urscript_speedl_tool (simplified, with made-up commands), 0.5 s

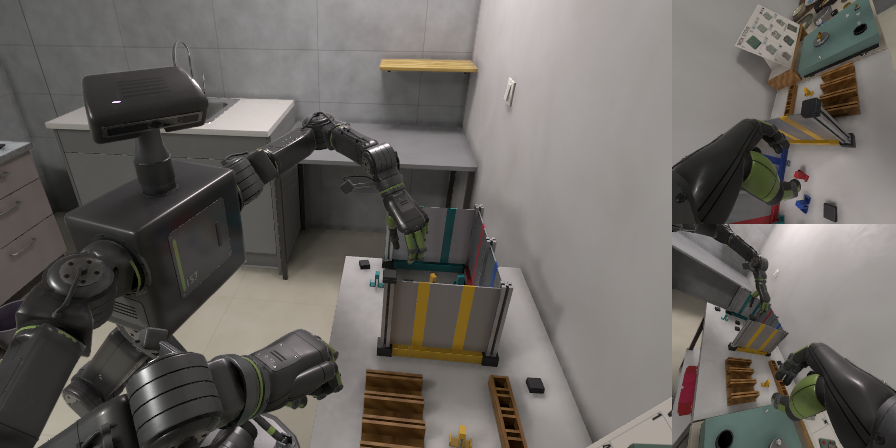R -36 456 369, 23 94 25, 63 -34 69, 17, tips 15 31 124, 24 63 125, 6 63 125, -10 40 66, -21 40 59. L 159 560 839, 12 99 6, -49 0 87, 47, tips 15 -15 124, 23 -78 125, 6 -78 125, -10 -40 66, -21 -40 59. Base. Camera 793, 0 50 87, 100 0 0

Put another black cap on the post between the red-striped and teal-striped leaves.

right: speedl(in_tool([0.000, 0.001, 0.000, 0.00, 0.00, 0.00]), a=5)
right: rq_move(208)
right: set_thumb([0.000, 0.000, 0.000])
right: set_index([0.000, 0.000, 0.000])
right: set_middle([0.000, 0.000, 0.000])
right: set_ring([0.000, 0.000, 0.000])
right: set_little([0.000, 0.000, 0.000])
left: speedl(in_tool([-0.079, 0.081, 0.179, -0.14, -0.03, -0.69]), a=5)
left: rq_move(130)
left: set_thumb([0.000, 0.000, 0.000])
left: set_index([0.000, 0.000, 0.000])
left: set_middle([0.000, 0.000, 0.000])
left: set_ring([0.000, 0.000, 0.000])
left: set_little([0.000, 0.002, 0.001])
set_base([0.000, 0.000, 0.000])
